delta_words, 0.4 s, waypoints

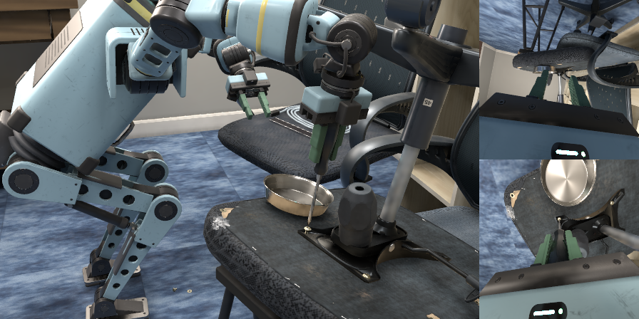R 153 407 848, -13 99 5, 87 9 48, 26. L 57 521 1331, 29 50 -82, 94 0 34, 40. Camera 1227, 1 44 90, 100 -1 0

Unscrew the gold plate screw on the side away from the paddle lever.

R right 2 up 1 near 1 tipnear 3 cw 29 close 26 L right 0 tipaway 0
